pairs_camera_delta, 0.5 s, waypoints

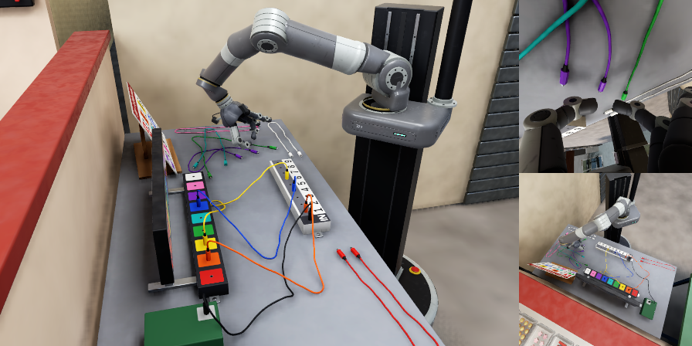R -28 -122 1646, 54 75 38, 40 -63 67, 23, tips 0 -25 158, 30 125 157, 0 22 160, -30 123 159. Base. Camera 1535, -1 -88 -48

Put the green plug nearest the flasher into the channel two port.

position x=+0 y=-4 z=-2 rotation rx=-0.1 ry=+0.2 rz=-0.3 grip=-5 thumb thumb_x=+0 thumb_y=+3 thumb_z=-1 index index_x=+0 index_y=+0 index_z=+0 middle middle_x=+0 middle_y=-4 middle_z=-1 ring ring_x=+0 ring_y=+2 ring_z=-2 | base forward=+0 left=+0 turn_left=+0.0
